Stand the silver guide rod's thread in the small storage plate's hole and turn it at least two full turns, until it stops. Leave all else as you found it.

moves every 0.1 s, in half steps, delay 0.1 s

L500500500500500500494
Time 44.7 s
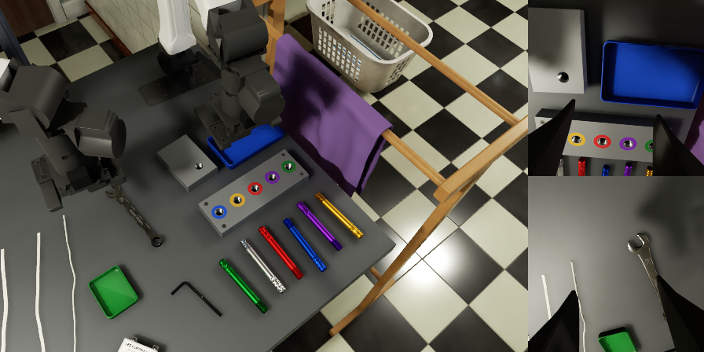C558 R423676356497600501584503554075 L489674388499600501585501553075

R486498491 L506502483497498497500
R468494478 L516502456492498494494
R449490468 L528504425489496491500
R441484463 L535502401486496489494
R440482461 L538504390485496487500
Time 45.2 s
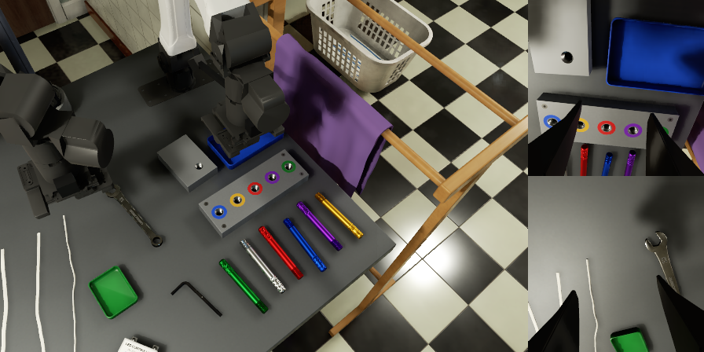C558 R417676352495600501584504554075 L492675379502600496584500554057

R440484461 L542508386485496487494
R438486463 L542512386486494489500
R440488464 L541514387486494489494
R440490464 L538516387486496489500
R438492463 L538518384486496489494
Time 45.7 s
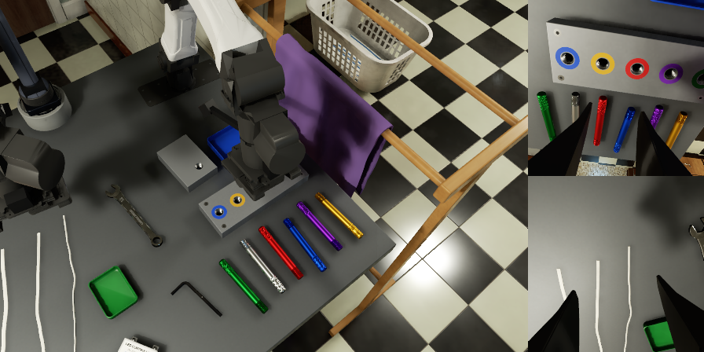C558 R403673344496600501584503554075 L501676355511598485582499558045

R451492470 L538524384486496489500
R475494483 L536530389485496490500
R490498493 L535538393485496490500
L535546396485494490500
L531548408487494490500
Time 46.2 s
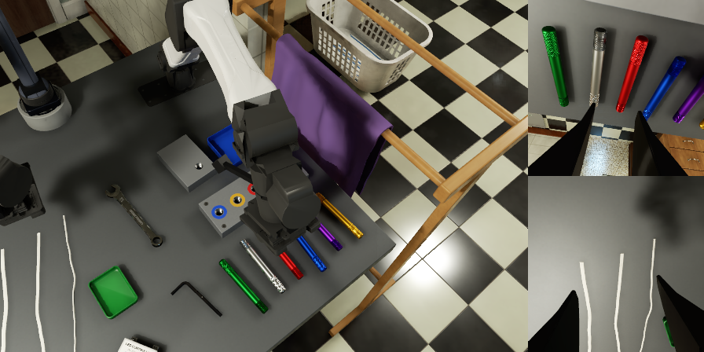C558 R396673340496600501584503554075 L510682329520594474580500560039

L522540428487496490500
L513528453489496491500
L506516475
L502514487
hold
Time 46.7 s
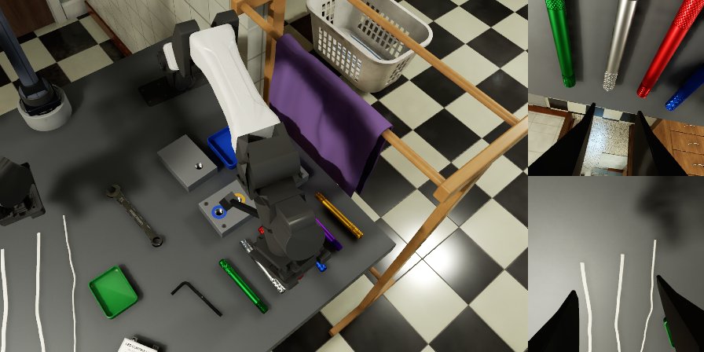C558 R396673340496600501584503554075 L515687317527590466578501563039

hold
L497518497503500500491
L493536490506498503500
L489556483508496506500
L490568484
L496564493507500501500
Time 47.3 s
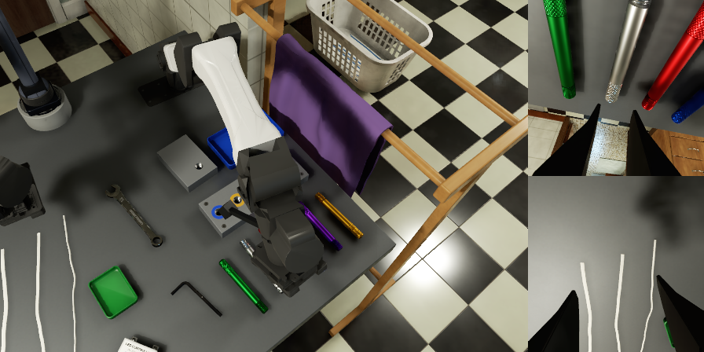C558 R396673340496600501584503554075 L514693315525592469577501563030

L500548497503500500500
L499536499
L497530503
hold
hold
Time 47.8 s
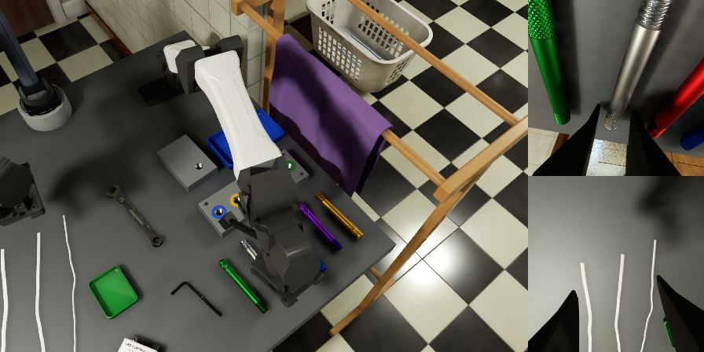C558 R396673340496600501584503554075 L514699315525592469577500564030

L497516503503500500497
L497516503503500500496
L497516503503500500497
hold
L496516501501500501497
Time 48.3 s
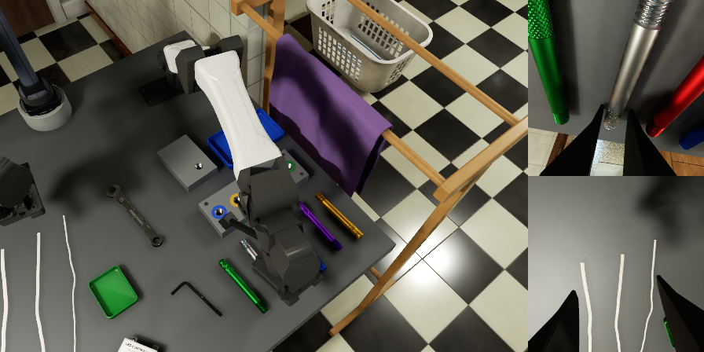C558 R396673340496600501584503554075 L514699315525592470577500564024

hold
L496516501503500503497
hold
L492516500501502501497
hold
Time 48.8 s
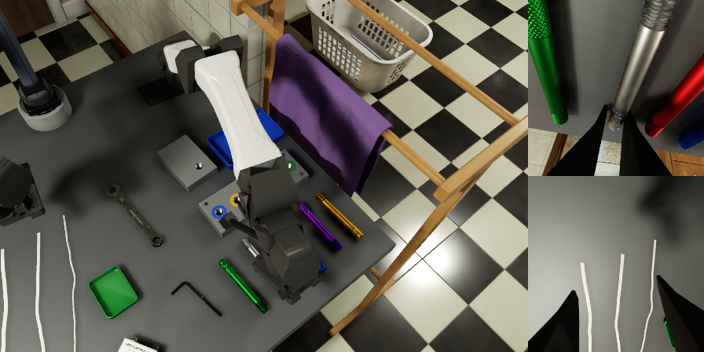C558 R396673340496600501584503554075 L514699315526592470577499564015

L494516500503500503497
hold
hold
hold
L491492506490502493500
L486468514476504481500
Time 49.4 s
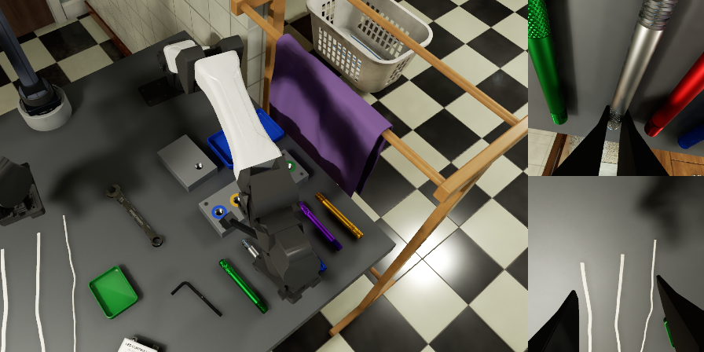C558 R396673340496600501584503554075 L514699315526592470577499564014

L477450525465504473500
L471434531458502466500
L467428535452500463500
L467426538455500466500
L474422534478500486500
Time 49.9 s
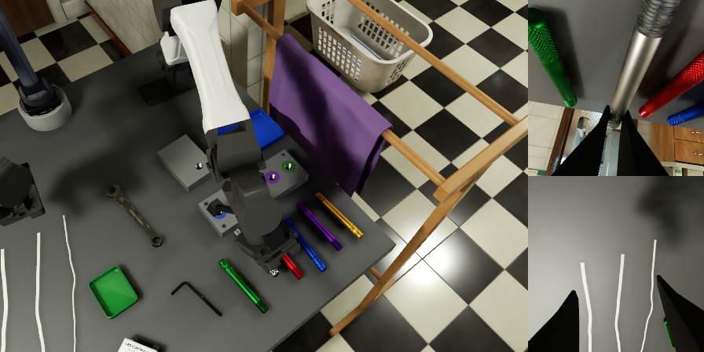C558 R396673340496600501584503554075 L510692321543574448578499563014

L471434537510500510500
L463452542539500531500
L454462550556500546500
L447468560565500554500
L447478569566498556500
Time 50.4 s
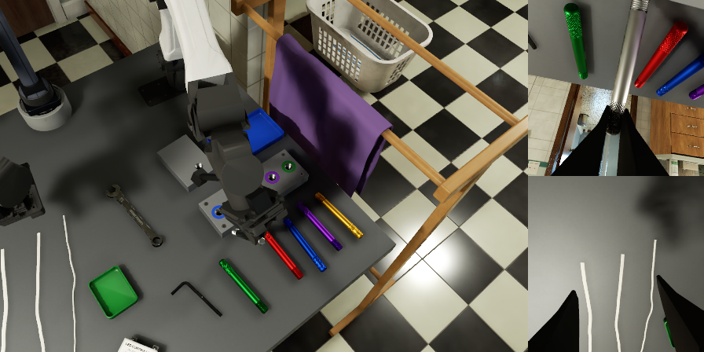C558 R396673340496600501584503554075 L504678328537581455577500564014

L443486576560498550500
L441488574551500543500
L456472555528502529500
L479452527504498516500
L490438510487474510500
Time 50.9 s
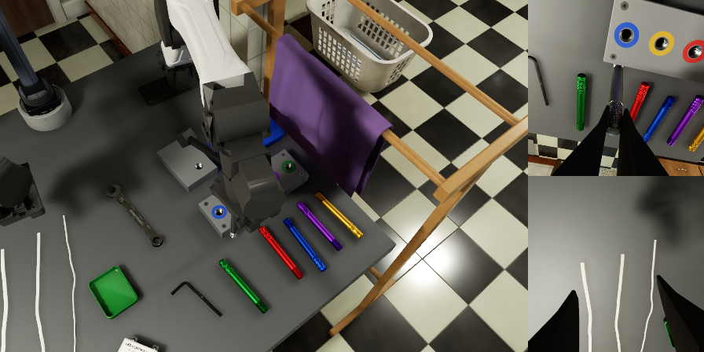C558 R396673340496600501584503554075 L493672341507599489577501563013

L491432511483448508500
L479432529487432510500
L463440553496428513500
L450458569504428516500
L444474572508430514500
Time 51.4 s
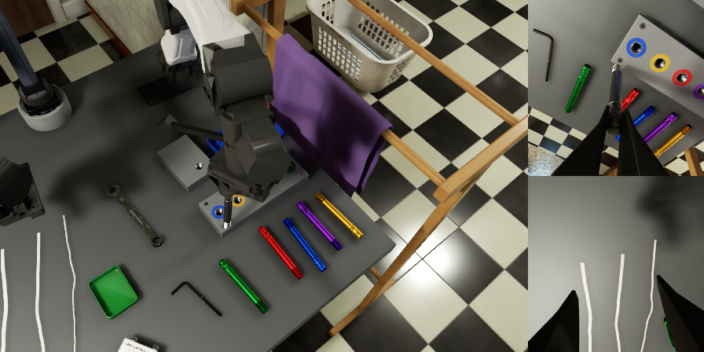C558 R396673340496600501584503554075 L491664343506599485553509584014

L446488567507430513500
L448494565504428510500
L449494562504428507500
L449494559506430506500
L459496549506430506500
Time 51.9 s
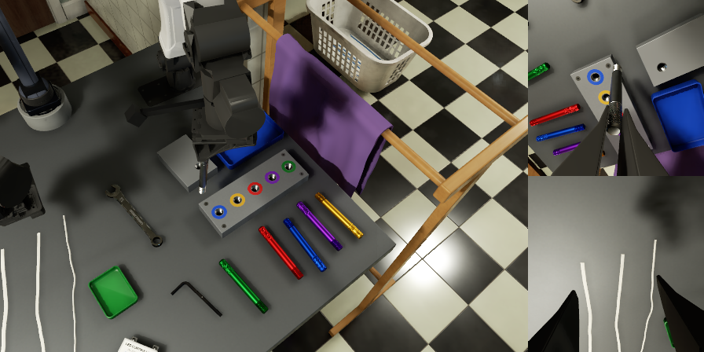C558 R396673340496600501584503554075 L479661359502600495496505600014

L467498541504434504500
L481498527501454501500
hold
L494494506
hold
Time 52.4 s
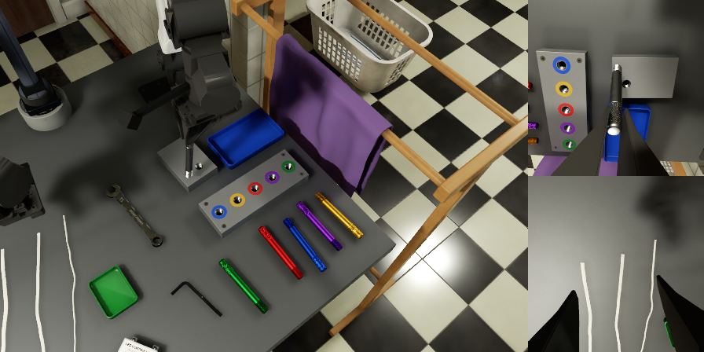C558 R396673340496600501584503554075 L472662368500600500450500587014

L496494504499500499500
L497498511501500493500
L498502518506500486500
L500504523507500482500
L501504521507500482500
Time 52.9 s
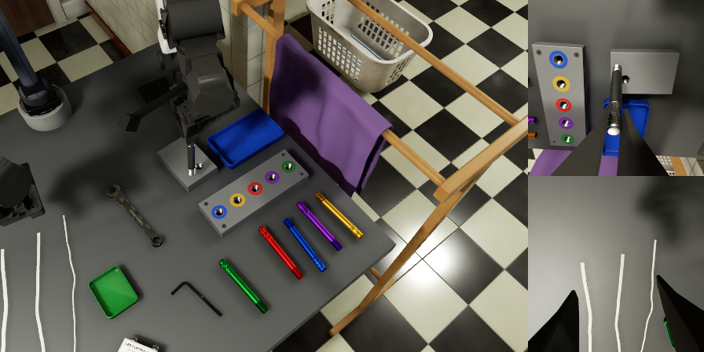C558 R396673340496600501584503554075 L472663370506600503450500587014

L503504517
L503502511500500494500
L501500507
L500500506
hold
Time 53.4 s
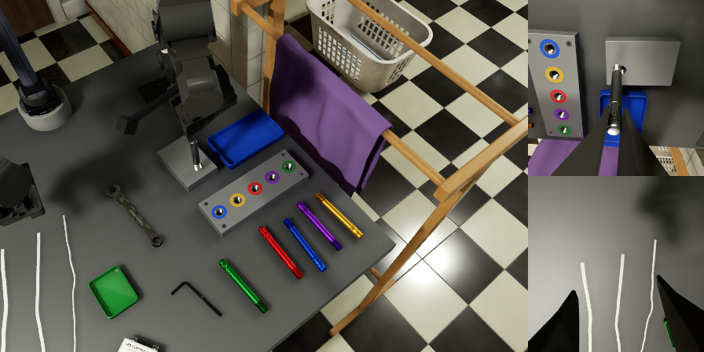C558 R396673340496600501584503554075 L473665372512599507450500587014

hold
hold
L503498509
L506504514
L506508514
L508508509
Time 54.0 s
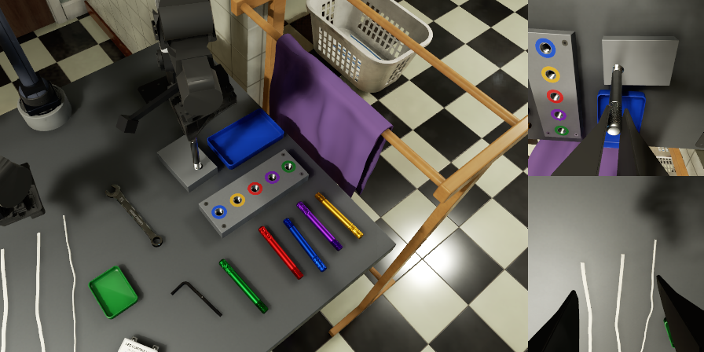C558 R396673340496600501584503554075 L473666374512599507450500587014

L508510503
L506510500
L504508501
hold
L506508503
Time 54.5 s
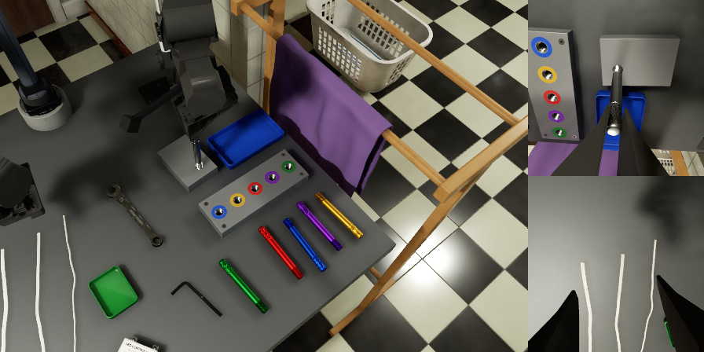C558 R396673340496600501584503554075 L474668375512599505450501587014

hold
L504508501500508500500
L503506497501546504500
L501504493503590509500
L501504493504616513500
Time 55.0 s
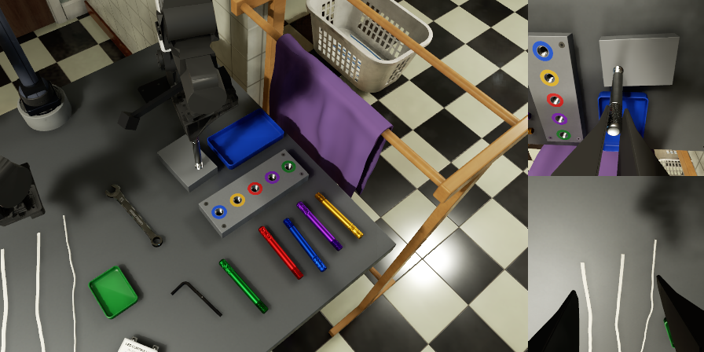C558 R396673340496600501584503554075 L473668375512599503460501592014

L501504493504626513500
L501504493501628513500
L503504492498628510500
L504504493499630507500
L504504493500630503500
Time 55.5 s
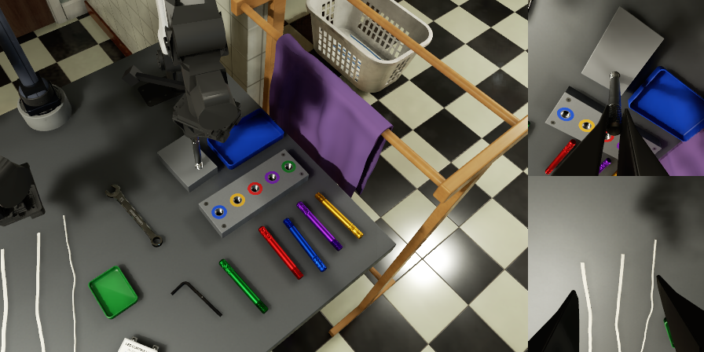C558 R396673340496600501584503554075 L473667376502600500555498583014

L506504492500628500500
L506504492500626500500
L504504493500630500500
L503504494500630500500
L501504496500628500500
